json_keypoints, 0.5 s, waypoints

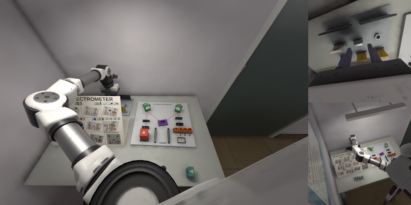R 861 56 87, -1 0 -100, -41 -91 0, 47. Base. Head -20 48. Camera 244 -27 655, 63 -23 -74, -34 -94 0
{"arm": {"points": [862.0, 55.4, 207.0, 874.3, 86.5, 86.9, 846.8, 24.9, 87.1]}, "base": [0.0, 0.0, 0.000], "head": [-0.348, 0.836]}

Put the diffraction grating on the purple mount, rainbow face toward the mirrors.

{"arm": {"points": [864.4, 58.4, 170.4, 877.4, 89.8, 50.5, 849.9, 28.3, 50.3]}, "base": [-0.1, 0.0, 0.000], "head": [-0.350, 0.837]}
